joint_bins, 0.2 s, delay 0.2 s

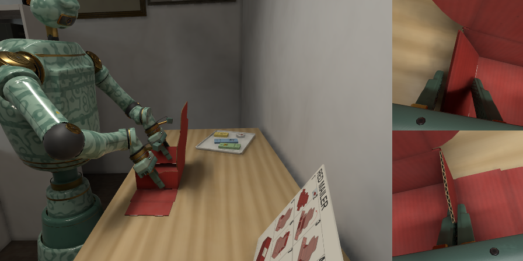R joints 59 34 -96 109 46 -88 115, 447 -124 24, 52 0 -85, 1 -100 1, 2. L joints 35 26 -63 112 45 -106 100, 442 99 51, 50 0 -87, 1 -100 1, 44. Torso joints 370. Base. Camera 657 -991 490, -8 96 -29, 100 7 -3

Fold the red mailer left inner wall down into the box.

128 128 128 128 128 129 128 0 127 131 128 129 127 132 127 0 128 128 128 128
